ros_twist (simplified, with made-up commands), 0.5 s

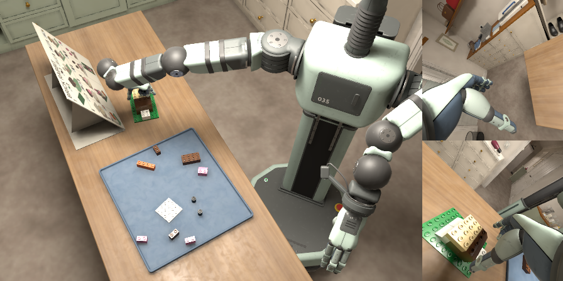R 150 -670 93, 0 -2 -100, -64 77 -2, 58, tips 12 -9 104, 13 86 105, 5 37 63, -8 34 55. L 571 91 390, 0 0 -100, -100 0 0, 81, tips 13 10 103, 18 -89 104, 3 -89 105, -11 -90 102. Base. Camera 996 -12 1280, -53 -23 -82, -41 91 0

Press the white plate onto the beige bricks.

right_twist: {linear: {x: 0.121, y: 0.104, z: -0.014}, angular: {x: 0.02, y: 0.01, z: 0.40}}
right_gripper: {position: 0.029}
right_thumb: {thumb_x: 0.001, thumb_y: 0.034, thumb_z: -0.028}
right_index: {index_x: 0.002, index_y: -0.035, index_z: -0.026}
right_middle: {middle_x: 0.000, middle_y: 0.000, middle_z: 0.000}
right_ring: {ring_x: 0.000, ring_y: 0.000, ring_z: 0.000}
left_twist: {linear: {x: 0.000, y: 0.000, z: 0.000}, angular: {x: 0.00, y: 0.00, z: 0.00}}
left_gripper: {position: 0.081}
left_thumb: {thumb_x: 0.000, thumb_y: 0.000, thumb_z: 0.000}
left_index: {index_x: 0.000, index_y: 0.000, index_z: 0.000}
left_middle: {middle_x: 0.000, middle_y: 0.000, middle_z: 0.000}
left_ring: {ring_x: 0.000, ring_y: 0.000, ring_z: 0.000}
cmd_vel: {linear: {x: 0.000, y: 0.000}, angular: {z: 0.000}}
